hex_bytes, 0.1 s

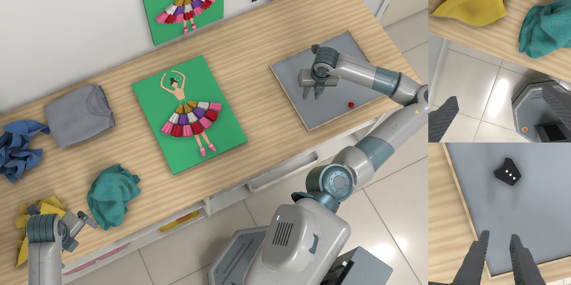R 338 1596 759, -1 100 0, 100 1 1, 32. L -412 1375 186, 0 100 0, 59 0 81, 128. Base. Camera 2479, -1 94 34, 100 1 0

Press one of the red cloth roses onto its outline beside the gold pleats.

7EB9638128038037C6BFA800800800800800800000800800800
